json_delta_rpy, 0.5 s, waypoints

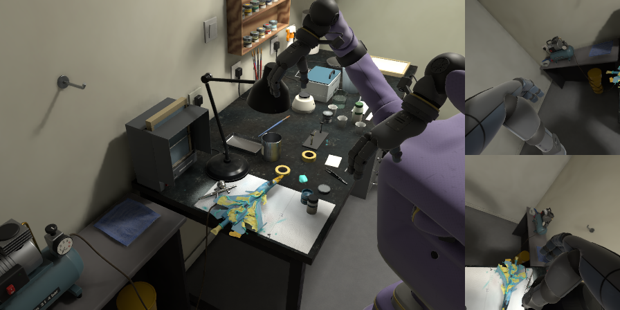R 393 -414 438, 0 0 -100, 100 -1 0, 71, tips 17 -3 105, 26 84 107, 7 84 107. L 410 -55 431, 0 0 -100, -100 0 0, 83, tips 17 11 104, 26 -92 107, 7 -92 107. Camera 905 391 891, -32 -75 -58, -91 40 -2

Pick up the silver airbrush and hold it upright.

{"right": {"position": {"x": 18.0, "y": 34.0, "z": -70.0}, "rotation": {"roll": 1.7, "pitch": 0.7, "yaw": -10.4}, "grip": 0.37, "thumb": {"thumb_x": 0.0, "thumb_y": 23.1, "thumb_z": 0.2}, "index": {"index_x": 0.0, "index_y": -21.2, "index_z": 0.0}, "middle": {"middle_x": 0.0, "middle_y": -21.2, "middle_z": 0.0}}, "left": {"position": {"x": 0.1, "y": -0.5, "z": -0.1}, "rotation": {"roll": -0.1, "pitch": -0.1, "yaw": 0.0}}}
